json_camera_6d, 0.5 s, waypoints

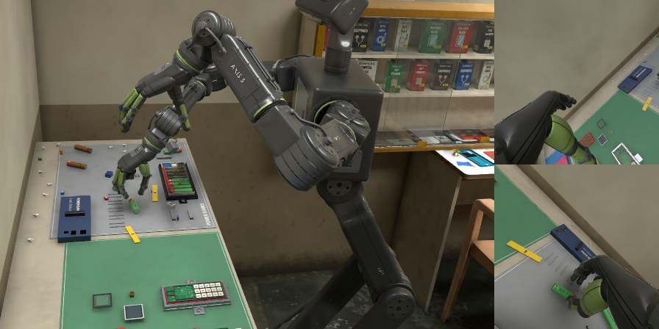R -322 78 1625, -8 90 43, -92 10 -38, 28, tips 15 25 124, 24 68 125, 6 69 126, -10 40 66, -22 39 59. L -180 -80 1147, -7 90 43, 100 4 9, 96, tips 15 12 123, 21 -106 124, 4 -106 125, -13 -107 122, -28 -104 102. Base. Camera 840, 7 -90 -43
{"right": {"position": [-0.322, 0.078, 1.625], "rotation": [0.384, 0.427, -0.819, -0.920, 0.101, -0.379], "gripper": 0.028, "thumb": [0.015, 0.025, 0.124], "index": [0.024, 0.068, 0.125], "middle": [0.006, 0.069, 0.126], "ring": [-0.010, 0.040, 0.066], "little": [-0.022, 0.039, 0.059]}, "left": {"position": [-0.180, -0.080, 1.147], "rotation": [-0.067, -0.432, 0.899, 0.995, 0.036, 0.092], "gripper": 0.096, "thumb": [0.015, 0.012, 0.123], "index": [0.021, -0.106, 0.124], "middle": [0.004, -0.106, 0.125], "ring": [-0.013, -0.107, 0.122], "little": [-0.028, -0.104, 0.102]}, "base": [0.000, 0.000, 0.000]}

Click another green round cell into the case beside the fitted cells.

{"right": {"position": [-0.321, 0.091, 1.631], "rotation": [0.392, 0.426, -0.816, -0.917, 0.107, -0.384], "gripper": 0.028, "thumb": [0.015, 0.025, 0.124], "index": [0.024, 0.069, 0.125], "middle": [0.006, 0.069, 0.126], "ring": [-0.010, 0.041, 0.066], "little": [-0.021, 0.039, 0.059]}, "left": {"position": [-0.180, -0.080, 1.148], "rotation": [-0.067, -0.432, 0.899, 0.995, 0.036, 0.092], "gripper": 0.096, "thumb": [0.015, 0.012, 0.123], "index": [0.021, -0.106, 0.124], "middle": [0.004, -0.106, 0.125], "ring": [-0.013, -0.107, 0.122], "little": [-0.028, -0.104, 0.102]}, "base": [0.000, 0.000, 0.000]}
